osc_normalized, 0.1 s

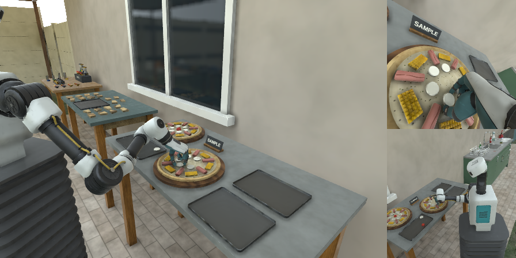R 416 -510 41, 0 0 -100, 50 -87 0, 18, tips 15 23 124, 15 68 125, 6 44 69, -10 40 61, -21 40 55. Base. Camera -453 -925 585, 87 35 -36, 37 -93 0

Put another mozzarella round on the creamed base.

[0.000, 0.000, 0.000, 0.000, 0.000, 0.000, 0.62, 0.000, -0.016, 0.000, 0.000, 0.017, 0.001, 0.000, 0.000, 0.000, 0.000, 0.000, 0.000, 0.000, 0.000, 0.000, 0.000, 0.000, 0.000]
